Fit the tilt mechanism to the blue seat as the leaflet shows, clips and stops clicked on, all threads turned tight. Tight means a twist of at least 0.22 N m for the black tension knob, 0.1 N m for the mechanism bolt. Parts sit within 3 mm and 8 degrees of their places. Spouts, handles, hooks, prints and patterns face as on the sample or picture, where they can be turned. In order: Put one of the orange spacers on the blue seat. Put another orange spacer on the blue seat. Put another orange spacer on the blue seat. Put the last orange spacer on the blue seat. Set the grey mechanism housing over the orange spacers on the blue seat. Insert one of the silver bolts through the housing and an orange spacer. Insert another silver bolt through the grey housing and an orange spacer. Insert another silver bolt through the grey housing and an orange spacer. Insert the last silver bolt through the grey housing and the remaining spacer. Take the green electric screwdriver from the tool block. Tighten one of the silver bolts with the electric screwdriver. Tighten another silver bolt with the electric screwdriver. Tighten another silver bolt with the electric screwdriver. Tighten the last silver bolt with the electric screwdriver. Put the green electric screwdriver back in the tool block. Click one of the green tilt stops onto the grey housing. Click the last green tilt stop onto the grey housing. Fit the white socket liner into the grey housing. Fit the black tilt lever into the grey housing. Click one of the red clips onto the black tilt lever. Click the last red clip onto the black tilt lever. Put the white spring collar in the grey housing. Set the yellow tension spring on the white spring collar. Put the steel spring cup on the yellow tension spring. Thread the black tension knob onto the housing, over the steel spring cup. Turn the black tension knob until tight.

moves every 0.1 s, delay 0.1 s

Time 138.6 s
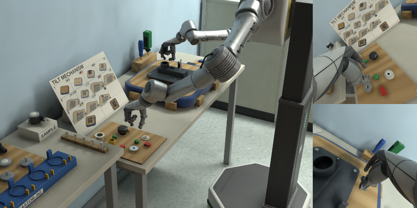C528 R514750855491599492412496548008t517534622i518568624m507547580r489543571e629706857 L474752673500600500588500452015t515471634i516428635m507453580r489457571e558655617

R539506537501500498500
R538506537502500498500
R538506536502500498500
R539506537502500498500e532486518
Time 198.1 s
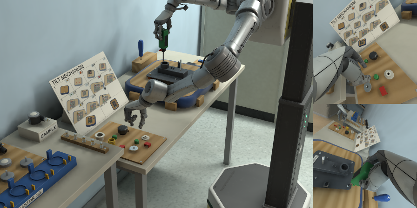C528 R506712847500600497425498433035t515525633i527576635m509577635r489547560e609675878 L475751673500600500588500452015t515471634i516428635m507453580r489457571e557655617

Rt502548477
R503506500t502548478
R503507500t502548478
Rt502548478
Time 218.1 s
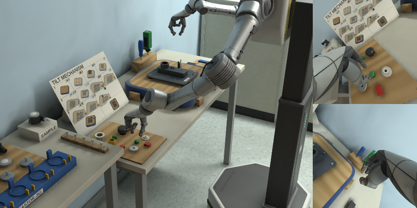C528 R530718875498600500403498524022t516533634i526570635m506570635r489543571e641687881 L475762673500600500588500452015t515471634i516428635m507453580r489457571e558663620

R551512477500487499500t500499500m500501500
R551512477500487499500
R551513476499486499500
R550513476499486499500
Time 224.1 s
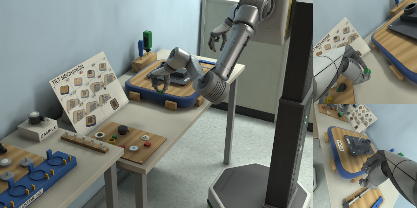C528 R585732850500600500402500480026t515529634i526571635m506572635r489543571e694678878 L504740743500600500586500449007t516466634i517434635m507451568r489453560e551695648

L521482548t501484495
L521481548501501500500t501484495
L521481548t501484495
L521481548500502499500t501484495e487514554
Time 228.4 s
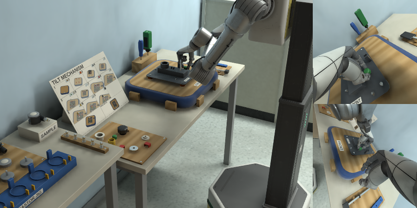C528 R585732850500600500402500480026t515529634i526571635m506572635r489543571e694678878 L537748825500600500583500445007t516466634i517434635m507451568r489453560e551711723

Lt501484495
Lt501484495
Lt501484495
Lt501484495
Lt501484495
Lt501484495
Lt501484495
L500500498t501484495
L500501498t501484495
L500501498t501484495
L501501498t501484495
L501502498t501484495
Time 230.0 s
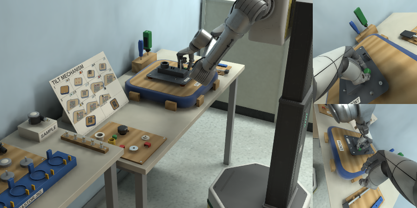C528 R585732850500600500402500480026t515529634i526571635m506572635r489543571e694678878 L537750825500600500583500445007t516466634i517434635m507451568r489453560e551711723

L500504498t501484495
Lt501484495
Lt501484495
Lt501484495
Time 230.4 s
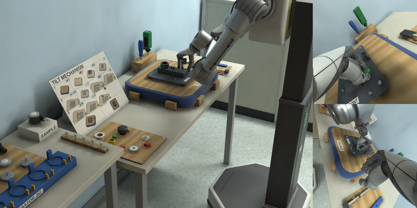C528 R585732850500600500402500480026t515529634i526571635m506572635r489543571e694678878 L537752825500600500583500445007t516466634i517434635m507451568r489453560e552712722

Lt501484495
Lt500490497i501509497
Lt500498500i500502500
Lt500501500i500499500
hold
Lt500501500i500499500
L501499499i500499500
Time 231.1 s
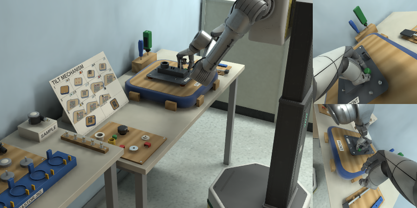C528 R585732850500600500402500480026t515529634i526571635m506572635r489543571e694678878 L537752824500600500583500445010t516468634i517432635m507451568r489453560e552712722

Lt500502500i500498500
hold
Lt500501500m500500502r500501503
L500499499t500501500i500498500m500503505r500502506
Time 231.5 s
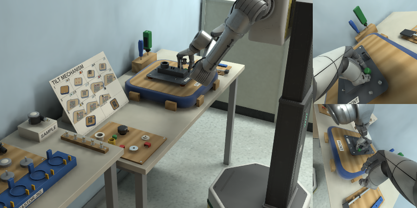C528 R585732850500600500402500480026t515529634i526571635m506572635r489543571e694678878 L537752825500600500583500445013t515470634i517430635m507451568r489453560e552712722

L500497499m500500506r500503507
L500493499m500499505r500501506
L501489498m500500504r500501504e495497502
L502488498m499500502r500500503
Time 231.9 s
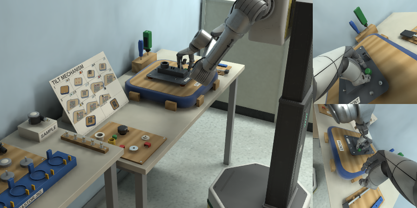C528 R585732850500600500402500480026t515529634i526571635m506572635r489543571e694678878 L537750825500600500583500445014t515470634i517428635m507452574r489456569e552712723

L502490497m499500502
Lm500500502
Lm500500502
Lm500500502
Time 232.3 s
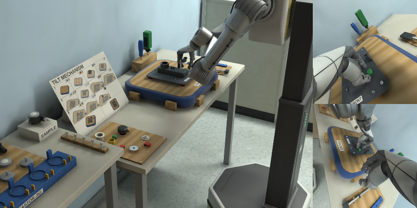C528 R585732850500600500402500480026t515529634i526571635m506572635r489543571e694678878 L538747824500600500583500445014t515470634i517428635m507453578r489456571e550711723

Lm500500502
Lt500498500i499502500m500500502
Lt501496500i500504500
Li500504500m500500501
Lt500497500i500505500
Lt500497500i500504500
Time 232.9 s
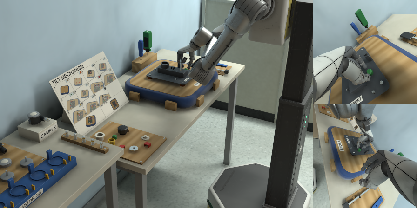C528 R585732850500600500402500480026t515529634i526571635m506572635r489543571e694678878 L538747824500600500583500445009t516467634i517431635m507453580r489456571e550711723

Li500505500
Lt501497500i501505500
Lt501497500i501505500
Lt501497500i501505500
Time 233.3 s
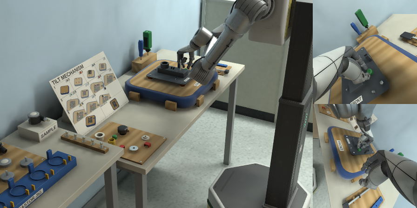C528 R585732850500600500402500480026t515529634i526571635m506572635r489543571e694678878 L538747824500600500583500445003t516464634i517437636m507453580r489456571e550711723

Lt500497500i500505500
Lt500497501i500505500
Lt500497501
L500500499t501496500
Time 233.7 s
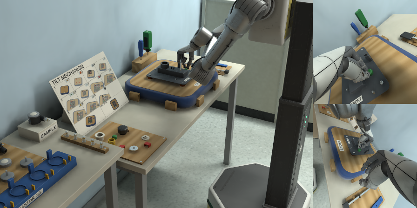C528 R585732850500600500402500480026t515529634i526571635m506572635r489543571e694678878 L538747824500600500583500445000t517460634i518443636m507453580r489456571e550711723

L500502499t500496500
L500503499t501494498i501506498m500500499r500500499
L501505499t501492497i502509497m500500496r500500497
L501506499t500495498i501506498r500500497
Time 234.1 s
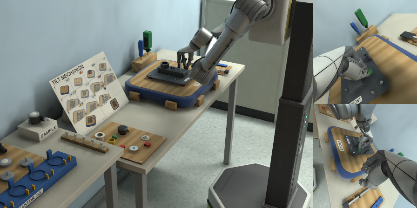C528 R585732850500600500402500480026t515529634i526571635m506572635r489543571e694678878 L537748824500600500583500445000t517457635i518444636m507453580r489456571e551711723

L501509498t500496499i501506498m500500497r500500497
L502513498m500500497r500499497
L502516497t501493498i502509497
L502518497m500500497r500499497
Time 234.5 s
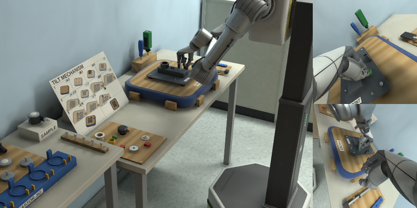C528 R585732850500600500402500480026t515529634i526571635m506572635r489543571e694678878 L537748825499600501583501445000t517457634i518445635m507453575r489456567e551711723

L502518497m500500497
Li501507498r500499497
Lm500499498
L503515497t500495499i500503499m500499500r499500500
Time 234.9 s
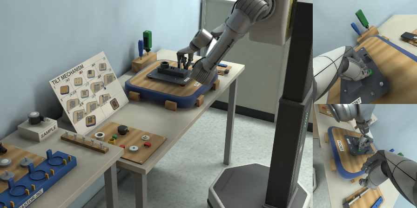C528 R585732849500600500402500480026t515529634i526571635m506572635r489543571e694678878 L537749825499600502584502445000t517457635i518446635m507453571r489455563e551711723

L502510497i500502499m500500503r500501503
L502504497m500501505r500501505
L502497497t500496499i500501500m500501505r500501505
L502493498m500500504r500501504e497497501
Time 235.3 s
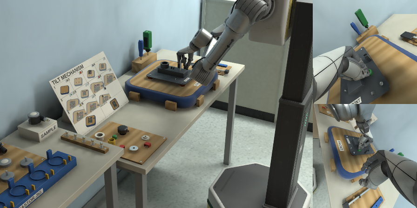C528 R585732850500600500402500480026t515529634i526571635m506572635r489543571e694679878 L537749825500600501583500445000t517458635i518446635m507453574r489455565e551711723

L502493498i500501500m500500503r500501503
Lt501490497i501508497m500500499r500500499
Lt501490497m500500497r500500497
Lt501491497
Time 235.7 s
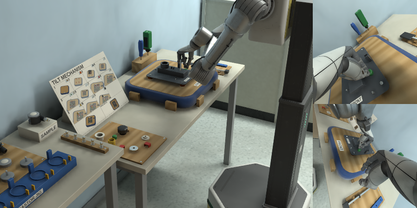C528 R585732850500600500402500480026t515529634i526571635m506572635r489543571e694678878 L538747824500600500583500445000t517457635i518445636m507453578r489456569e550711723

L500498499t501492498i501507498m500500498
L500494499t500500499i500499500m500500501r500500501
L500488498t498510500i499489500m500500504r500500504
L500483498t498514499i498482500m500500505r500500505
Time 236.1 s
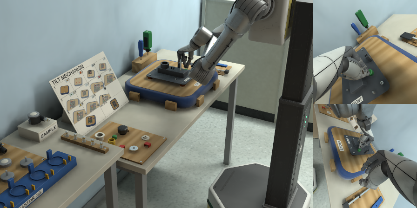C528 R585732850500600500402500480026t515529634i526571635m506572635r489543571e694678878 L537746824500600500583499445000t517457635i518444636m507453575r489456567e550711723

L498476496t498512500i498486500m500500504
L494466490i499493500
L489462480500499500500e485493493
L481466468e482494481
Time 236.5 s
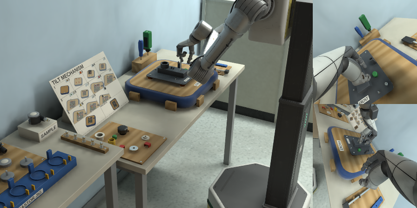C528 R585732850500600500402500480026t515529634i526571635m506572635r489543571e694678878 L536736822500600500583500445013t515470634i516428636m507453580r489456572e548710723

L475475458500499500500e483496470
L471487453500498500500e486497461
L470497451499498500500e489497455
L470504451499498500500e492496452
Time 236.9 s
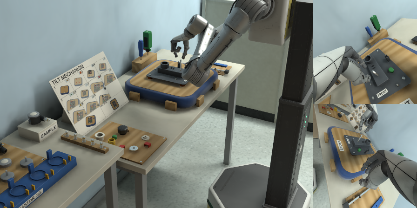C528 R585732850500600500402500480026t515529634i526571635m506572635r489543571e694678878 L525725804500600501585500447014t515471634i516428636m507453580r489456572e541707705

L471508452499498500500e495496450
L471511452500498500500e498494450
L470512452500498500500e500492450
L470511451500498501500e502489451
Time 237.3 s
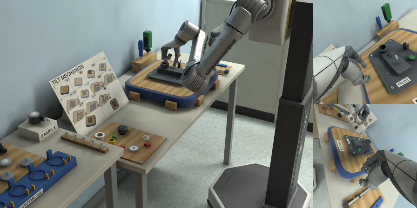C528 R585732850500600500402500480026t515529634i526571635m506572635r489543571e694678878 L514728786501600500586500449014t515471634i516428636m507453580r489456572e540706689

L471511452500498501500e503487452
L471512452500498500500
L471512452500498500500
L470511452500498500500
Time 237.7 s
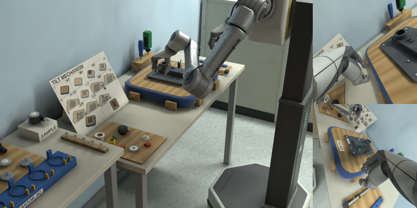C528 R585732850500600500402500480026t515529634i526571635m506572635r489543571e694678878 L501733766500600500587500451014t515471634i516428636m507453580r489456572e541701668

L471511452500498500500
L471511452500498501500e505480465
L471512452500498501500e505479468
L471512453500498500500e505480472
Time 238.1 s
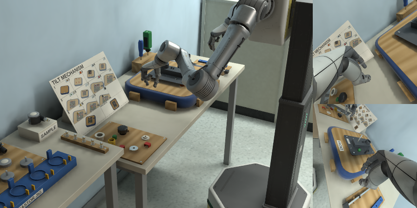C528 R585732850500600500402500480026t515529634i526571635m506572635r489543571e694678878 L488739746500600500588500453014t515471634i516428636m507453580r489456572e544693651

L471511453500498500500e505481475
L471511453500498501500e504481478
L471511452500498501500
L472511453500498500500
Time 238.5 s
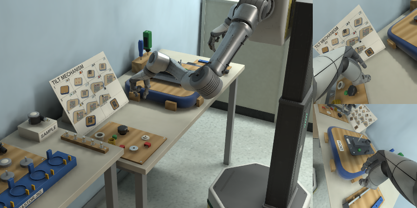C528 R585732850500600500402500480026t515529634i526571635m506572635r489543571e694678878 L476744725500600500590500456014t515471634i516428636m507453580r489456572e546684640

L472511453500498500500
L471511453500498501500
L471511453500498501500
L472511453
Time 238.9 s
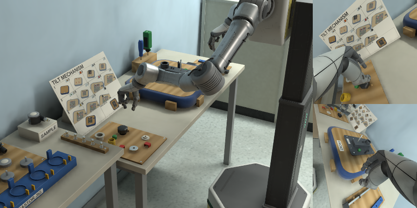C528 R585732849500600500402500480026t515529634i526571635m506572635r489543571e694678878 L463749705501600500591500458014t515471634i516428636m507453580r489456572e547677634

L473511456499499501500
L477512462
L483512472500499500500
L490512483
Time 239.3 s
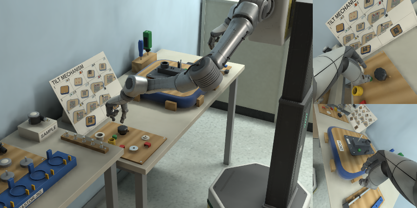C528 R585732849500600500402500480026t515529634i526571635m506572635r489543571e694678878 L452755686500600500591500459014t515471634i516428636m507453580r489456572e544672632

L496511492
L500511498
L502509500
hold
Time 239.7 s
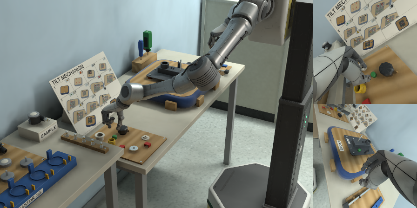C528 R585732849500600500402500480026t515529634i526571635m506572635r489543571e694678878 L449760682501600500592499460014t515471634i516428636m507453580r489456572e543673634

L501500500
hold
L501499500
hold
hold
L501499501
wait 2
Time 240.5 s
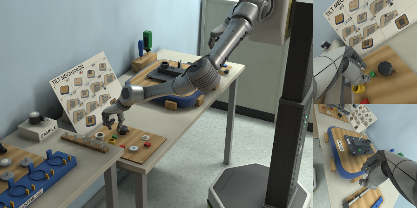C528 R585732849500600500402500480026t515529634i526571635m506572635r489543571e694678878 L449762682500600500592500460014t515471634i516428636m507453580r489456572e543674635

L501504501
L501510501
L502517501
L501521500
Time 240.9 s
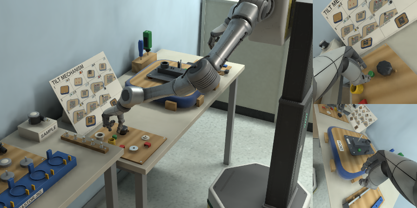C528 R585732849500600500402500480026t515529634i526571635m506572635r489543571e694678878 L449765682501600500592500460014t515471634i516428636m507453580r489456572e543676636

L501518500
L501511500
L501504500
hold
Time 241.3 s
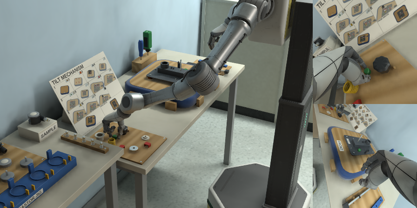C528 R585732849500600500402500480026t515529634i526571635m506572635r489543571e694678878 L449772682501600500592500460014t515471634i516428636m507453580r489456572e543680640

hold
Lt500497500i500503500
Lt501494500i501506500
Li501506500
Lt501495500i501506500
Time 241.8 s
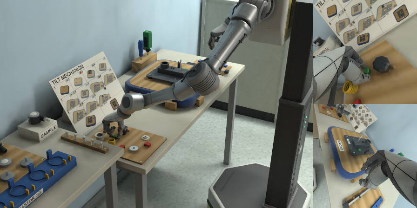C528 R585732849500600500402500480026t515529634i526571635m506572635r489543571e694678878 L449772682500600500592500460010t515468634i517431636m507453580r489456572e543681640

Lt500495498i500507498m500500499r500500499
Lt501488496i501513495m500500497r500500497
Lt502482494i503517493m500500496
L501496500t502482494r500500497
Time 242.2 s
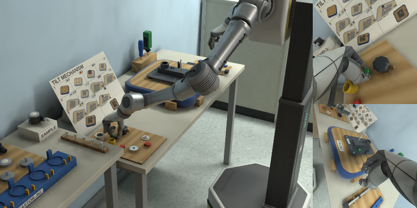C528 R585732849500600500402500480026t515529634i526571635m506572635r489543571e694678878 L449772682500600500592500460008t516467634i517434636m507453579r489456570e543681640

L501492500t502482495m500500497r500500497
L501488500t502482495i502516495m500500497r500500497
L502486501t502483495m500500497r500500497
L504479505t502483495m500500497r500499497
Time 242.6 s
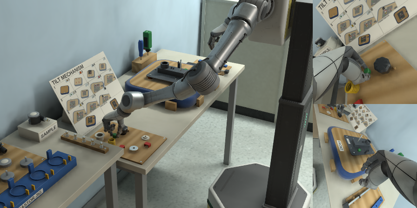C528 R585732849500600500402500480026t515529634i526571635m506572635r489543571e694678878 L449769682500600500592500460007t516466634i517434635m507453575r489456566e543679639

L508473511500501500500t502483495m500500497r500499497
L516472523500502500500t502483495i503517494m500500497r500499497e504490490
L524475535500503500500t502483495m500500497e505496493
L528483542500504500500t501483495m500499497r500499498
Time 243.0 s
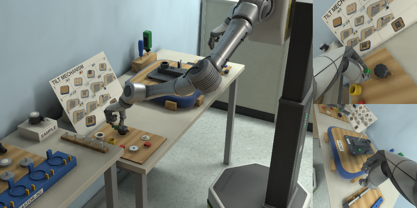C528 R585732849500600500402500480026t515529634i526571635m506572635r489543571e694678878 L452759687500600500591500459007t516466634i517433636m507453571r489455562e545675634

L529489544500505500500t501483495
L530493545500506500500t502483495r500499499
L531494545500506499500t502483495
L531494545501506499500t502483494
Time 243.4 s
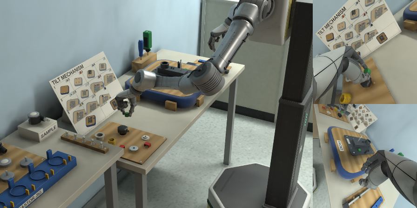C528 R585732850500600500402500480026t515529634i526571635m506572635r489543571e694678878 L464754706499600499588500453007t516466634i517434636m507452568r489454560e547679635

L530493545501506500500t502483494
L530493545500506500500t502483495
L530493545500505500500t502483495
L529493545500505500500t502483495e495514519
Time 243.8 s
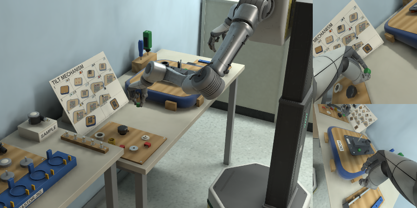C528 R585732850500600500402500480026t515529634i526571635m506572635r489543571e694678878 L478751728500600499583500445007t516466634i517434636m507452568r489454560e548688642

L530494545500506499500t502483495
L530493545501506499500t502483495
L530493544501506500500t502483495
L530493544500505500500t502483495
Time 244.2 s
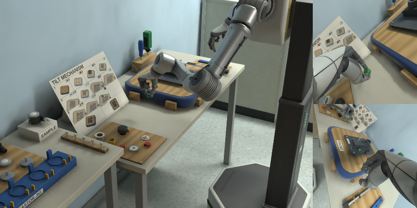C528 R585732850500600500402500480026t515529634i526571635m506572635r489543571e694678878 L489749745500600500579500439007t516466634i517434636m507452568r489454560e546693649

L530493545500505499500
L530493545500506499500
L530493544501506500500
L530493544501506500500e495513536
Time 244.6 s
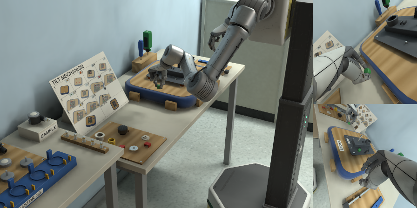C528 R585732850500600500402500480026t515529634i526571635m506572635r489543571e694678878 L501746764500600499574499433007t516466634i517434636m507452568r489454560e545700663

L530493544500505500500e494512538
L529494544500505500500e497512541
L529495543501504500500e500511541
L526497538501503500500
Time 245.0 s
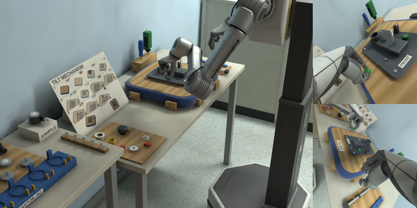C528 R585732850500600500402500480026t515529634i526571635m506572635r489543571e694678878 L513744784500600500569500427007t516466634i517434636m507452568r489454560e543706679

L521500530
L514503520500501499500
L508507510
L503509502500500500500
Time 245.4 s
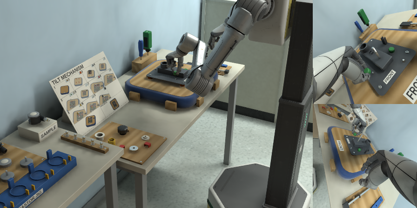C528 R585732850500600500402500480026t515529634i526571635m506572635r489543571e694678878 L522744798500600500566500425007t516466634i517434636m507452568r489454560e545710692

L501509499
L500506498
hold
hold
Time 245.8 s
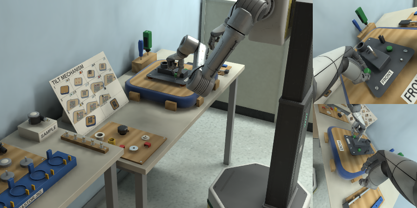C528 R585732850500600500402500480026t515529634i526571635m506572635r489543571e694678878 L523748799500600499566499425007t516466634i517434636m507452568r489454560e546711693

hold
hold
hold
L500499498
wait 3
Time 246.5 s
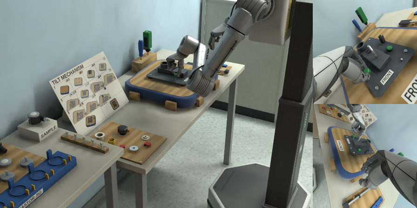C528 R585732850500600500402500480026t515529634i526571635m506572635r489543571e694678878 L523748798500600500566499425007t516466634i517434636m507452568r489454560e546711692

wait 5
L500501499
L500502500
L500503500
L500503499
L500503498
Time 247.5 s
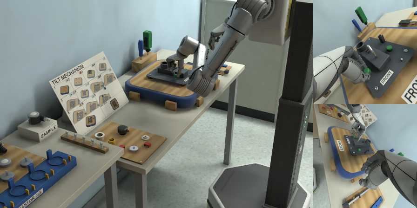C528 R585732850500600500402500480026t515529634i526571635m506572635r489543571e694678878 L523749799500600500566499425007t516466634i517434636m507452568r489454560e546711693

L500503499
L500504499
L500504499
L500504499
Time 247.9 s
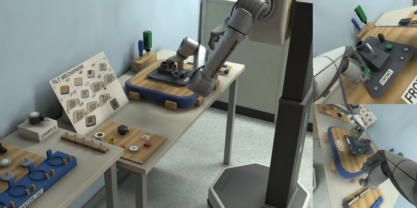C528 R585732850500600500402500480026t515529634i526571635m506572635r489543571e694678878 L523750799500600499566499425007t516466634i517434635m507452568r489454560e547711692

L501504499
hold
L500501498
hold
